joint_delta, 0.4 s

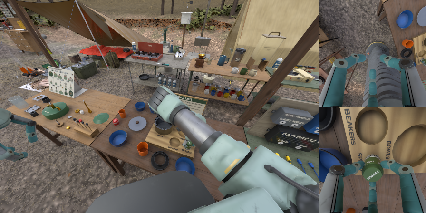R joints 88 -20 135 105 92 55 140, 415 -309 78, 0 0 -100, 38 -93 0, 44, tips 0 -30 146, 26 14 146, -26 15 146. L joints 120 67 -93 124 -114 131 -19, 353 331 464, 0 0 -100, 86 -50 0, 40, tips 0 28 147, 24 -14 147, -24 -14 147. Torso joints 497. Base. Head -15 42. Camera 106 -19 759, 71 -19 -67, -26 -97 0

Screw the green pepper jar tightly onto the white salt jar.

R499501505499504493667486t500514495i483490493m518490493 L501499500499500501499501t500500500i500499501m500500500 B500500500
